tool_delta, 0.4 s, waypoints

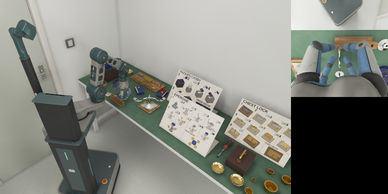R -201 1109 1431, -9 99 -9, -1 9 100, 42, tips 0 -30 158, 31 0 158, 0 31 158, -31 0 158. Base. Camera 2001, 0 62 79, 100 0 0

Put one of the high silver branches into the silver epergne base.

R497504534500500500487t500506499i492500498m500492498r506500498 B500500500
